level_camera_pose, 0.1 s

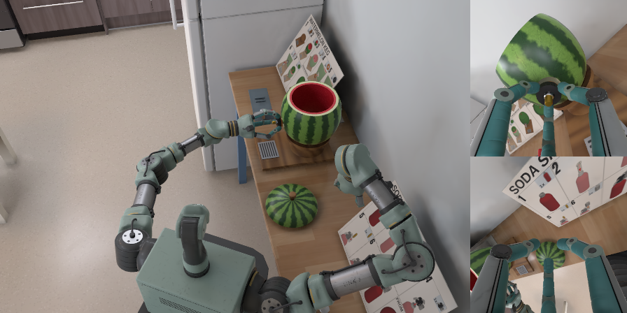R 325 1176 852, 22 94 26, -75 33 -57, 33, tips 0 -25 146, 21 12 146, -21 12 146. L 119 1315 1284, 98 0 18, 17 32 -93, 34, tips 0 25 146, 21 -12 146, -23 -13 147. Base. Camera 2286, -2 76 65, 100 3 0
R581794463522594526425533443033t500500500i500500500m500500500 L530829571598500518517532407034t500500500i500500500m500500500 B500500500

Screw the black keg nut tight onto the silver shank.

L531829571598500517515547413020t501489496i487508494m511507496
